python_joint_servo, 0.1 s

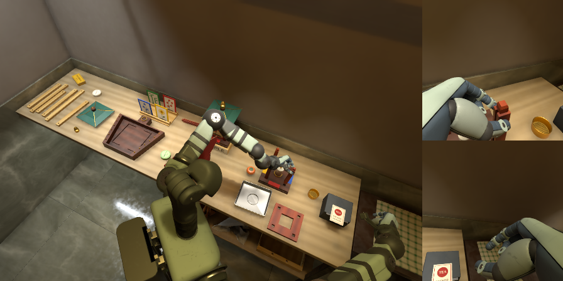R joints 140 22 14 72 -7 -25 0, 682 -195 343, 15 47 -87, 98 0 17, 11, tips 13 23 104, 13 56 105, 6 37 62, -8 34 55. L joints 117 36 50 105 32 35 27, 634 146 176, 48 -57 -67, -75 -66 1, 8, tips 12 -23 105, 13 -51 105, 5 -37 60, -8 -34 52. Torso joints 728. Base. Camera -4 -261 1204, 27 55 -79, 92 -40 3
right.servo_j([2.451, 0.382, 0.253, 1.263, -0.120, -0.441, -0.007])
right.gripper.move(0.011)
right.move_thumb(0.013, 0.023, 0.104)
right.move_index(0.013, 0.056, 0.105)
right.move_middle(0.006, 0.037, 0.062)
right.move_ring(-0.008, 0.034, 0.055)
left.servo_j([2.041, 0.630, 0.877, 1.828, 0.563, 0.610, 0.473])
left.gripper.move(0.008)
left.move_thumb(0.012, -0.023, 0.105)
left.move_index(0.013, -0.051, 0.105)
left.move_middle(0.005, -0.037, 0.060)
left.move_ring(-0.008, -0.034, 0.052)
torso.move(0.728)
base.move(0.000, 0.000, 0.000)

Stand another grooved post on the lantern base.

right.servo_j([2.450, 0.382, 0.253, 1.262, -0.120, -0.441, -0.007])
right.move_thumb(0.012, 0.023, 0.104)
right.move_ring(-0.008, 0.034, 0.056)
left.servo_j([2.015, 0.632, 0.861, 1.819, 0.518, 0.614, 0.446])
left.gripper.move(0.000)
left.move_thumb(0.013, -0.027, 0.104)
left.move_index(0.014, -0.047, 0.104)
left.move_ring(-0.009, -0.034, 0.052)
